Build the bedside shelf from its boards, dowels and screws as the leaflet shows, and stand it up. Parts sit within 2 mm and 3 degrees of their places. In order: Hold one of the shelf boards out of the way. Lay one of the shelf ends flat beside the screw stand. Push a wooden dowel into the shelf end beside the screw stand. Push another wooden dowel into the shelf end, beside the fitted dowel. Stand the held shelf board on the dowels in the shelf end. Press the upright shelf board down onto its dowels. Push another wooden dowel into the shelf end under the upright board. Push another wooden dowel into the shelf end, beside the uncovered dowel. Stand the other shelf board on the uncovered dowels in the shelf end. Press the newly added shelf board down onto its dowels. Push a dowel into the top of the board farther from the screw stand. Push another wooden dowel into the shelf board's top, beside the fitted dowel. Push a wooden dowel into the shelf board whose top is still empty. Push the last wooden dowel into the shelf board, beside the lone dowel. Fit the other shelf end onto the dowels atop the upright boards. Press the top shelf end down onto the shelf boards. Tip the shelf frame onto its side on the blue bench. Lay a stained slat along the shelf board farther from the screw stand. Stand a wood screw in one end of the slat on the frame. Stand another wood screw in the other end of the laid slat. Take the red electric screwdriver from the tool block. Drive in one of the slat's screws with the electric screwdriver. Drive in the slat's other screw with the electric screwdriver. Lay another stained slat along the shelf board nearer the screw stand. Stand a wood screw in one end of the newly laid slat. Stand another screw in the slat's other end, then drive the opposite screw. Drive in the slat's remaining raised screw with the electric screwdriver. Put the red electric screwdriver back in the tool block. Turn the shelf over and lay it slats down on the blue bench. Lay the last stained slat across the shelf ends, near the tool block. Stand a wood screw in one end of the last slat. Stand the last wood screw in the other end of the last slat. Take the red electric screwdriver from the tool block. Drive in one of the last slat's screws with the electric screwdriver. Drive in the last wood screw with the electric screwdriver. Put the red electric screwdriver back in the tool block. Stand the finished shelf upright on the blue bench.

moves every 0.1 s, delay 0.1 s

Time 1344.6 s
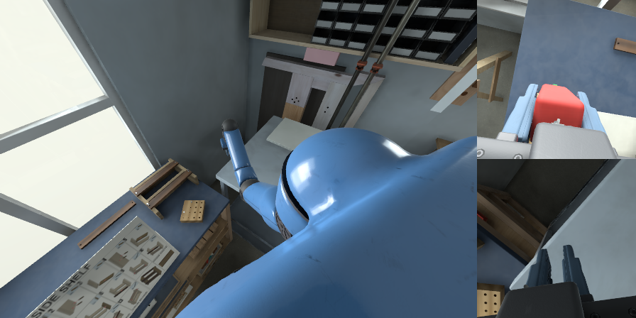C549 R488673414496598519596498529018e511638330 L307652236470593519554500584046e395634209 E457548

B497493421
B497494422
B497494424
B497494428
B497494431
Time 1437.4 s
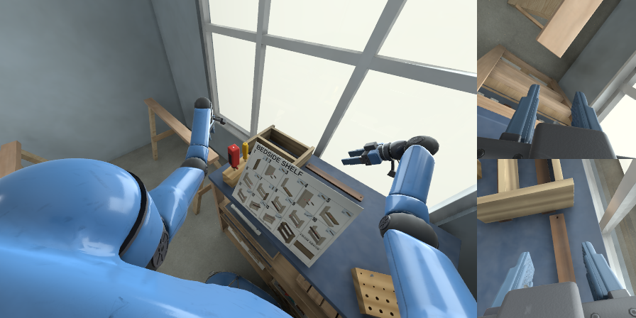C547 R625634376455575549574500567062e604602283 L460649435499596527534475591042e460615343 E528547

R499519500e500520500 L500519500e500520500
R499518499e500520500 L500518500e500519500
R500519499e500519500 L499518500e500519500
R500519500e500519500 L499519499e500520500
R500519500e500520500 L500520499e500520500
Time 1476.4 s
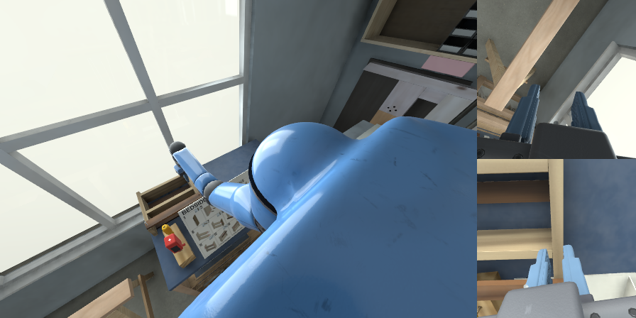C547 R432692389503600496573501569018e481633329 L293647215473596502414475545042e384615204 E445547

R543503529500512500500
R544503527500513500500
R545504525500513500500
R546505524501512500500
R547506522501512500500
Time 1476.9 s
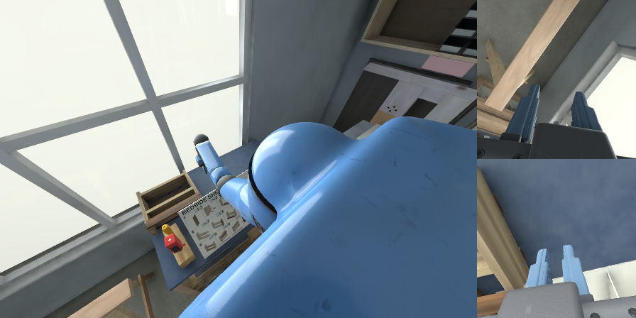C547 R459694406501600495588501547018e494634337 L293647215473596502414475545042e384615204 E445547

R548506520501513500500
R548507517501513500500
R549508515501513500500
R550508514502513501500
R550509512502513501500
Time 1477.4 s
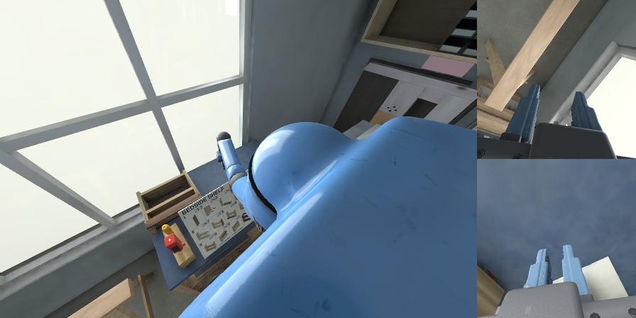C547 R484698414499600497597502526018e504635339 L293647215473596502414475545042e384615204 E445547

R550509510503512500500
R550510509503512500500
R550510507504512501500
R551510505505512500500
R552509503505512500500
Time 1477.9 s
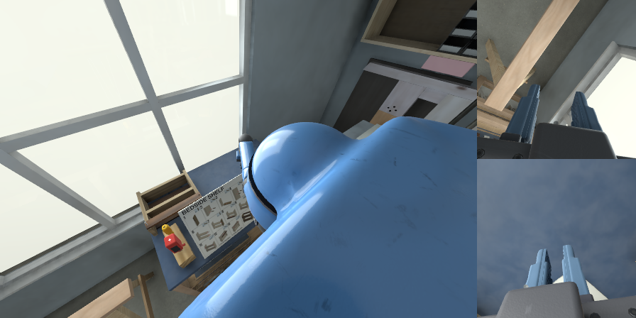C547 R512703420497600503600503502018e517637339 L293647215473596502414475545042e384615204 E445547

R551509502505511500500
R552508502506510499500
R552507500506510498500
R551505498507510498500
R550503498507509498500
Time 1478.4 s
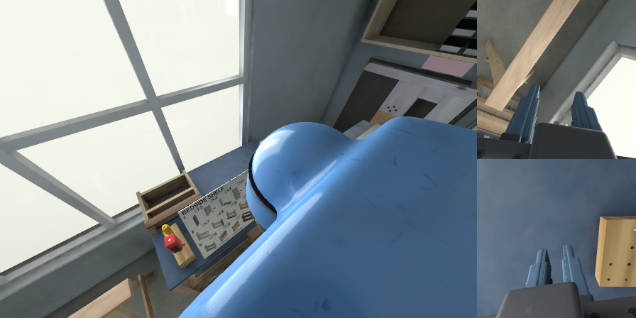C547 R541708420500599514598502482018e528641334 L293647215473596502414475545042e384615204 E445547

R548502496506507497500
R545501495505507497500
R539500494504506497500
R531499495503504497500
R517500497502502499500
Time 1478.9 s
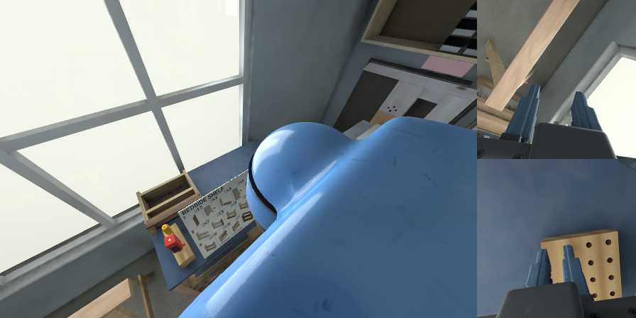C547 R565709418507597523595500469018e536643329 L293647215473596502414475545042e384615204 E445547

R505500499501501500500
hold
hold
hold
hold
R500508500
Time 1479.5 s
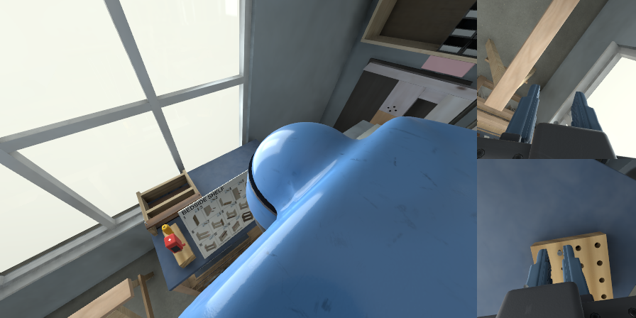C547 R568709418508597524595500468018e538643328 L293647215473596502414475545042e384615204 E445547

R500516500500500499500
R500518499
R500516499
R500512500500501500500
R500509500
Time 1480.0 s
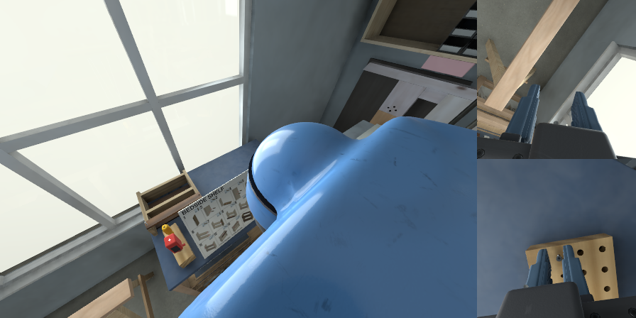C547 R568716417509597524595500468018e538643329 L293647215473596502414475545042e384615204 E445547

R501505500
hold
R500499500
R500499500500500500497
R500500500500500500496
R500500500500500500508
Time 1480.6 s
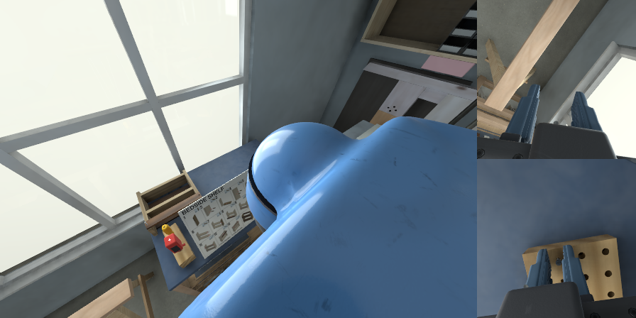C547 R568719417509597524594500467018e538642330 L293647215473596502414475545042e384615204 E445547

hold
R500499500500500500497
hold
hold
hold
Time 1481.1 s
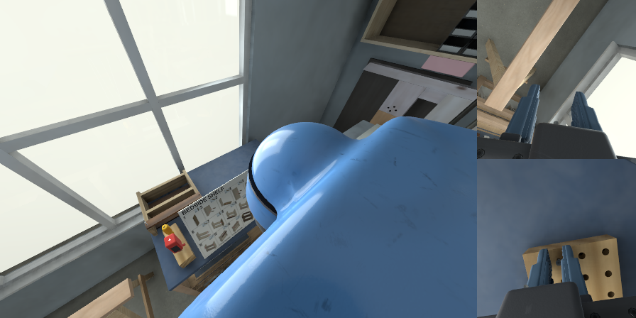C547 R568719417509597524594500467016e538642330 L293647215473596502414475545042e384615204 E445547

R500500500500500500497
hold
R500500500500500500497
hold
R500498499
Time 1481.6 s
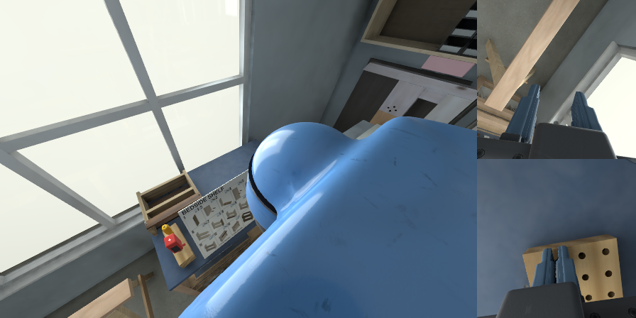C547 R568719417509597524594499467006e538642330 L293647215473596502414475545042e384615204 E445547

R500490499
R501481500
R500478500
R500479499
R500487500
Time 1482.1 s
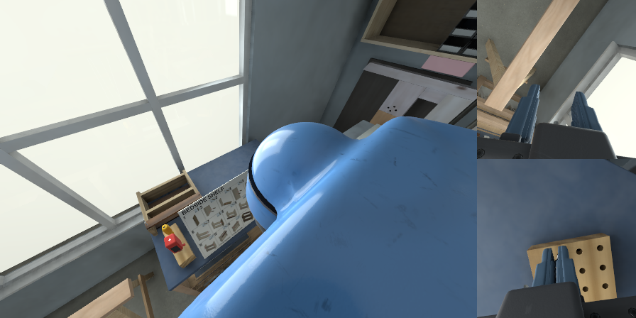C547 R568712417509597524594500467006e537643328 L293647215473596502414475545042e384615204 E445547

hold
hold
hold
R484496501498502502500
R467492502496505503500
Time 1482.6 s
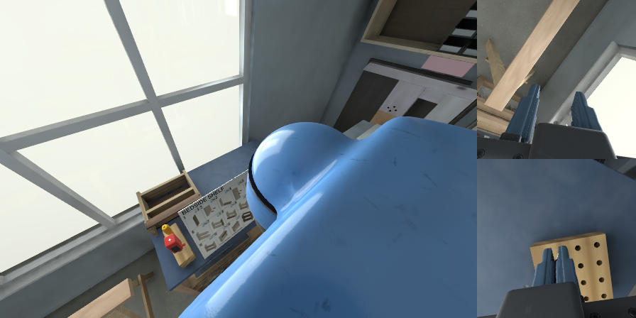C547 R568709417509597524594499467006e537643328 L293647215473596502414475545042e384615203 E445547

R459488504495506503500
R455484506495505502500
R452482506496503501500
R450482505497502501500
R450483503498501500500
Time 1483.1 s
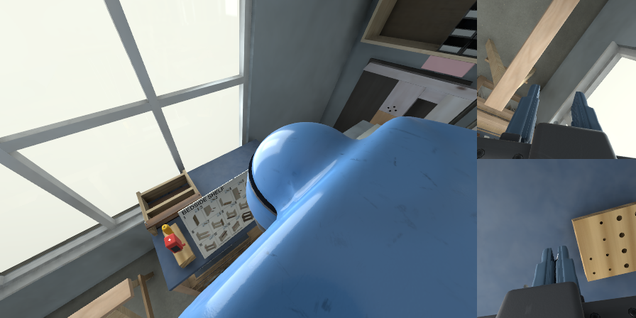C547 R543701420507599515591500459006e527642332 L293647215473596502414475545042e384615204 E445547

R450483501499500499500
R449485497499498499500
R448487494500497499500
R448489491501497499500
R449490489501497499500
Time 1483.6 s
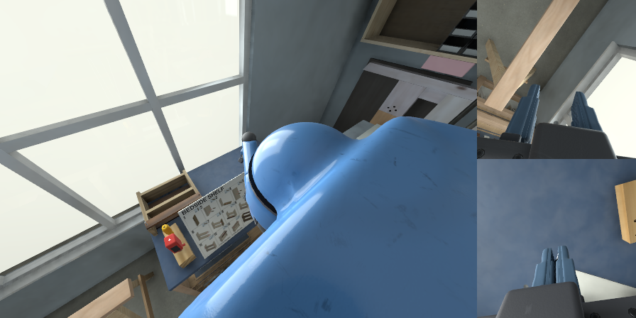C547 R517693419508599514592498460006e518642332 L293647215473596502414475545042e384615204 E445547

R450492485501496499500
R450493482501495500500
R451495478501494500500
R453496475501494500500
R455497472502494500500
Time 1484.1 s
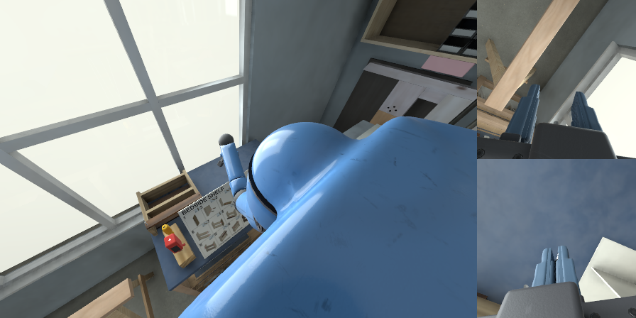C547 R488689410509598517595497468006e507645325 L293647215473596502414475545042e384615204 E445547

R456498470502493500500
R458499467502493500500
R460500465501493501500
R463501463501492501500
R466501461502492501500
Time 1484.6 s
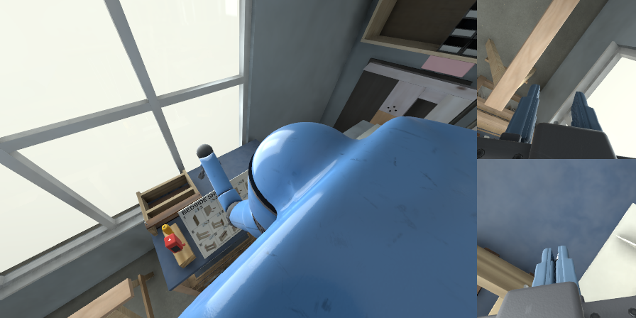C547 R464688393507597522598498480006e502649314 L293647215473596502414475545042e384615204 E445547

R470501461502492501500
R474501462501492501500
R480502466500493501500
R485502473500495500500
R492501485500497500500
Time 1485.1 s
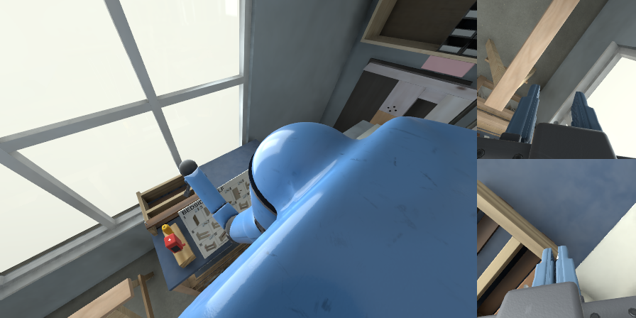C547 R448689372502597526600499495006e502653302 L293647215473596502414475545042e384615204 E445547

hold
R500500500
hold
hold
R500502499
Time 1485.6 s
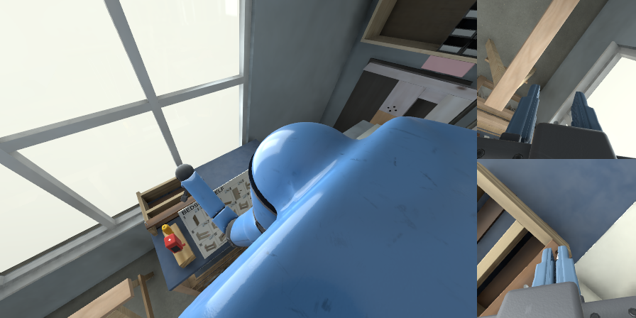C547 R446689368501597526600499498006e502653300 L293647215473596502414475545042e384615203 E445547

R500504499
R500505499
R499505499500500501500
hold
hold
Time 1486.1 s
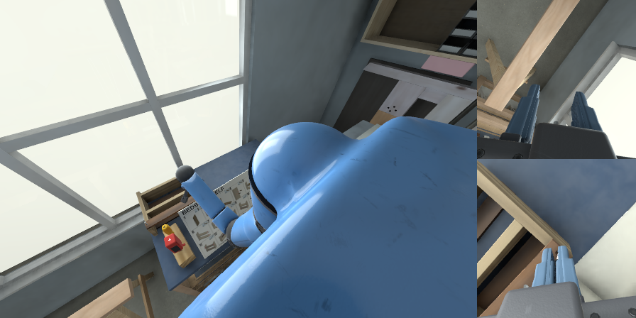C547 R445691368501597526600500498006e502654300 L293647215473596502414475545042e384615204 E445547

R501501500
R501503500
R500504500
R500504500
R500504500
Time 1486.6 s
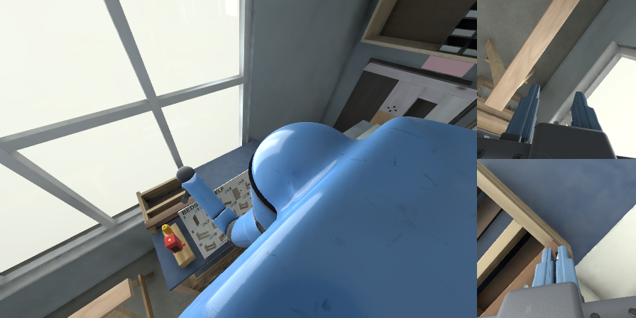C547 R446693368500597526600500498006e502654300 L293647215473596502414475545042e384615204 E445547

R500505500
R501505499
R501503499
R500501500
hold
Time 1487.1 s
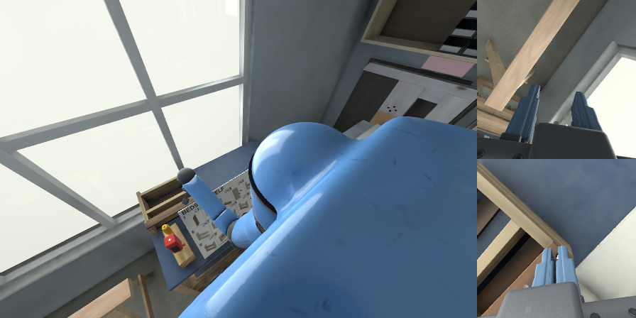C547 R446695367500597526600500498006e503654299 L293647215473596502414475545042e384615204 E445547

hold
R500501500500500500511
hold
hold
hold
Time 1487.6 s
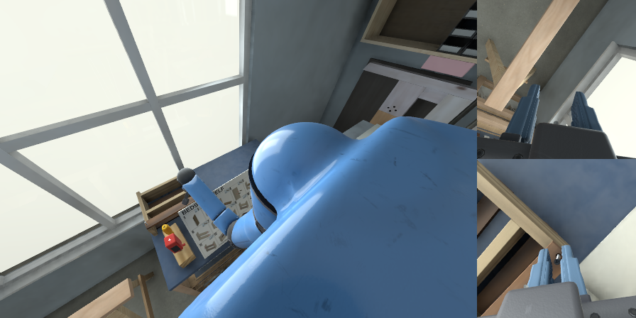C547 R446695367501597526600500498017e503654299 L293647215473596502414475545042e384615204 E445547

R500498500
R500491500
R500484500
R501489500
R501496500
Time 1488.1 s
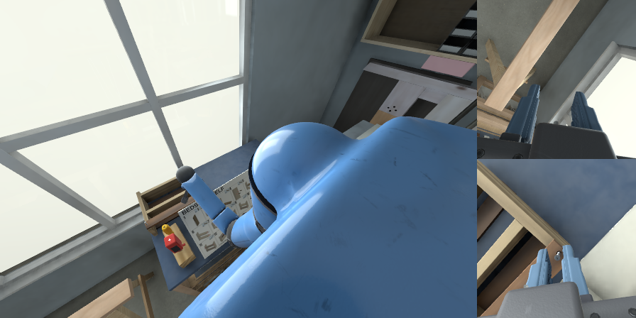C547 R445691368500597526600500498017e502654300 L293647215473596502414475545042e384615204 E445547

hold
R500500500
R501498502501501500500 L502500502501500500524
R507488512503503502500 L511503512504501503500
R513477523505506505500 L522505522507502506500
R516472527507507506500 L531506528509503506500
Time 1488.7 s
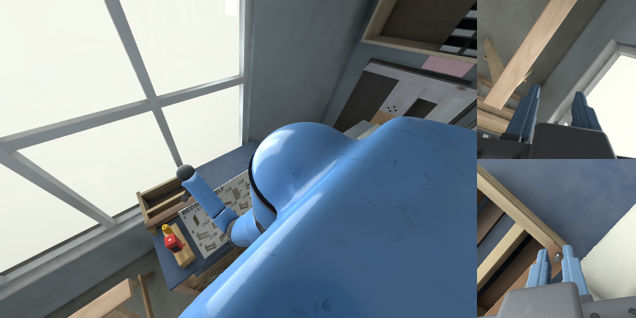C547 R447688370500596528600501496017e503654300 L295648218471596505415472545042e387618204 E445547

R517472528507507506500 L538505530509503505500
R517472528507507506500 L542505530509503504500
R515474526507507506500 L544506528510504502500
R509484516 L546506527510504500500
L547506527509504499500
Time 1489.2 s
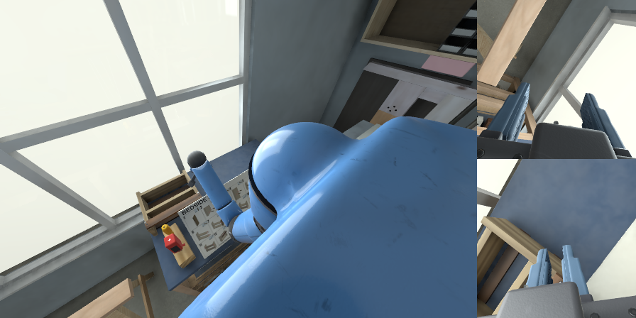C547 R455673385493591540597515483017e504653304 L315651233463590523421457543066e404638205 E445547

L547507527509505497500
R500500499500501500500 L548508526508506496500
L549508527508506494500
L549508527507506492500
L548509527506507491500
